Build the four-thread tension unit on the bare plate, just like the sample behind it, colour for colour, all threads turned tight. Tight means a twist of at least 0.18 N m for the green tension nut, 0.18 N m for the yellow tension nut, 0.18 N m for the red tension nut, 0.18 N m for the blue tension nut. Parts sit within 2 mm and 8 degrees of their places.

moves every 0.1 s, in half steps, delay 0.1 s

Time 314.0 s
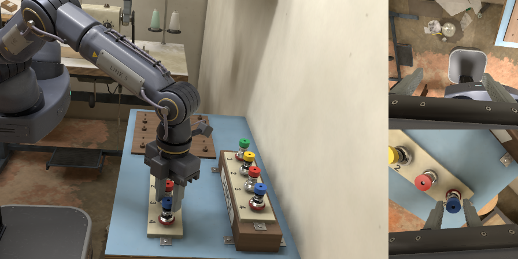C527 R500633422500600500576500435036e434546454 L449582614500600500509500400110e374510635

R497500500500388500500
R499498501500386500500
R499498501499390499500
R499498501499392499500e488512481
R497498500500410500500
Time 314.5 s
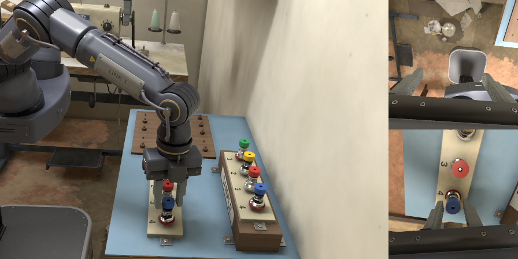C527 R501633422500600500591500542036e432548450 L449582614500600500509500400110e374510635

R497498500500436500500
R497498503500468500500
hold
hold
R499498501500500500500
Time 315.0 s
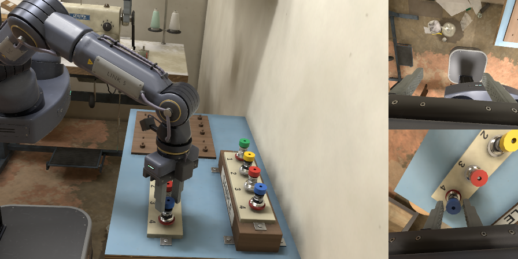C527 R500633422500600500568500574036e430549447 L449582614500600500509500400110e374510635

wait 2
R499498501500502500484
hold
R499498501500506500500
R499498501500516500500
R497498503500538500500
R497498503499560499500
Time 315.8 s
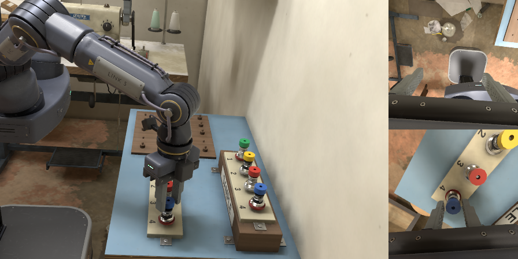C527 R500633422500600500570500571033e431550448 L449582614500600500509500400110e374510635

R497498503499582499500
R497498503500598500500
R497498503500604500493
R497498503500606500504
R499498501500604500500
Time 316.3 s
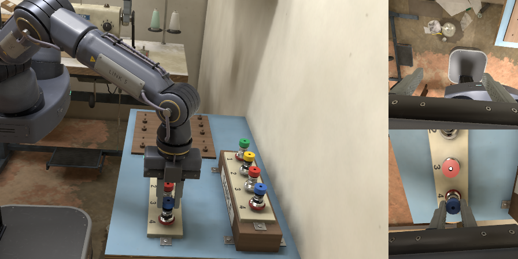C527 R500633422500600500600500510024e432548451 L449582614500600500509500400110e374510635

R499498501500604500500
R499498501500606500500
R499498501500602500500
R499498501500606500500
R499498501500606500500
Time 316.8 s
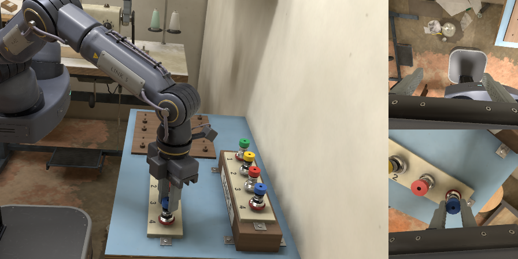C527 R500633422500600500557500418024e435546454 L449582614500600500509500400110e374510635

R499498501500606500500
R499498501500606500500
R499498501500606500500
R499498501500606500500
R499498501500604500500
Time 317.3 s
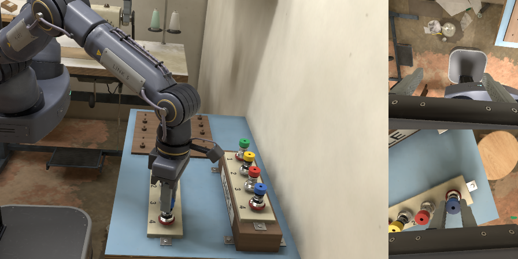C527 R500633422500600500474500404024e438544459 L449582614500600500509500400110e374510635

R499498501500604500500
R499498501500606500500
R499498501500606500500
R499498501500604500500
R497498500500604500500
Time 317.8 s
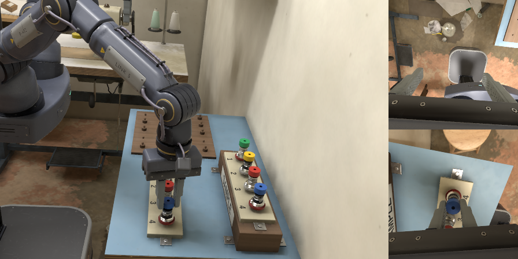C527 R500633422500600500403500477024e441544463 L449582614500600500509500400110e374510635

R497498500500604500500
R497498500500606500500
R499498501500604500500
R499498501500602500500
R499498501500606500500
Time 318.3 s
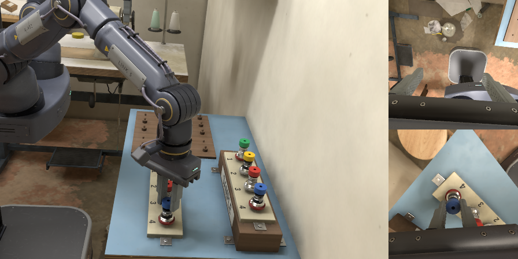C527 R500633422500600500425500567024e444544468 L449582614500600500509500400110e374510635

R497498500500604500500e509504511
R497498500500604500500
R497498500500604500500
R499498501500586500500
R499496501500562500500
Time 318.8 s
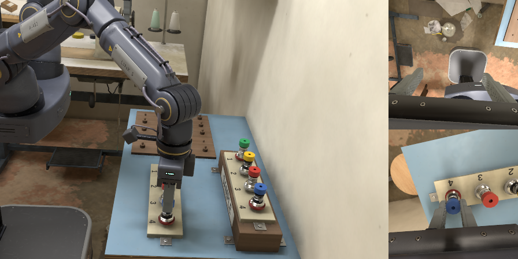C527 R500633422500600500503500600024e447545472 L449582614500600500509500400110e374510635

R499496501500532500500
R497496503500512500500
hold
hold
R497496500500498500512
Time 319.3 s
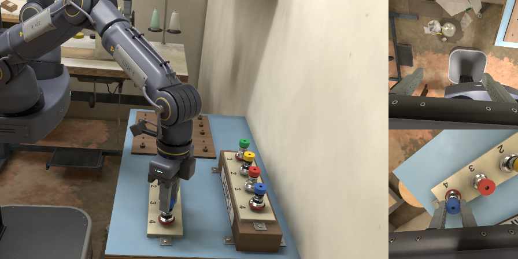C527 R500633422500600500541500591024e448545473 L449582614500600500509500400110e374510635

R497496500500494500500
R499496501500476500500
R497496503500452500500
R497496503500424500500
R497498500500404500500
